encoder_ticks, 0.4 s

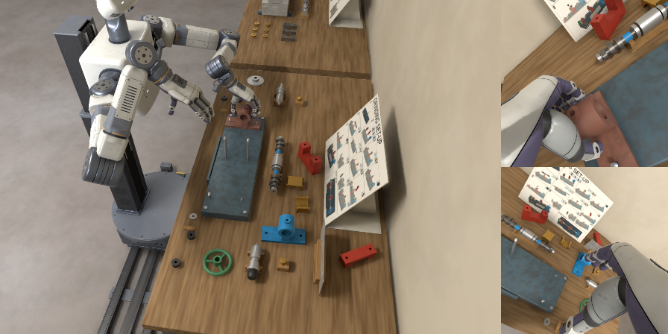R joints 92 72 -34 119 -88 115 -137, 389 -346 389, 0 0 -100, 100 0 0, 96, tips 15 -12 123, 21 106 124, 4 106 125, -13 107 122, -28 104 102. L joints 69 26 -74 121 39 -100 82, 487 25 93, 0 -4 -100, -100 1 0, 60, tips 15 -9 124, 21 -84 126, 4 -84 125, -13 -85 121, -27 -88 109. Torso joints 637. Base. Camera 691 -1220 1145, -10 67 -74, 99 14 0
3100,2862,1665,3405,1048,3359,490,96,15,-12,123,21,106,124,4,106,125,-13,107,122,-28,104,102,2833,2347,1208,3422,2494,912,2978,60,15,-9,124,21,-84,126,4,-84,125,-13,-85,121,-27,-88,109,637,0,0,2048

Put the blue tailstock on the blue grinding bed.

3100,2862,1665,3406,1048,3359,490,96,15,-12,123,21,106,124,4,106,125,-13,107,122,-28,104,102,2851,2346,1210,3423,2513,906,2982,59,15,-10,125,21,-84,126,4,-84,125,-13,-85,121,-28,-87,109,637,0,0,2048
